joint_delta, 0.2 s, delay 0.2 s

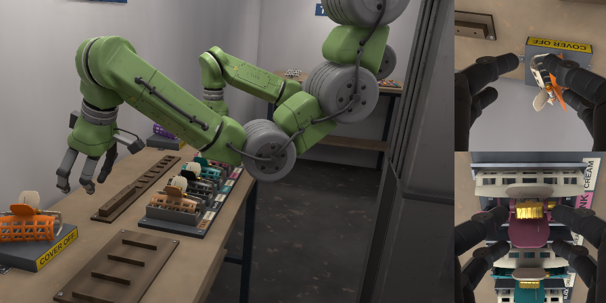R joints -11 -27 69 69 124 142 -46, 436 -130 947, 0 0 -100, -100 -2 0, 37, tips 18 -26 146, 18 27 146, -18 29 147, -18 -29 147. L joints 25 6 33 88 142 142 20, 547 332 1019, 35 -16 -92, 0 98 -17, 20, tips 19 18 147, 18 -18 147, -18 -40 147, -18 41 147. Torso joints 793. Base. Camera 127 899 1333, 23 -91 -35, -96 -26 4

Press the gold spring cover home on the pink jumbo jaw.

R499496526489478527491499t500500500i500500500m500500500r500500500 L500500500500500500500499t500500500i500500500m500500500r500500500 B500500500
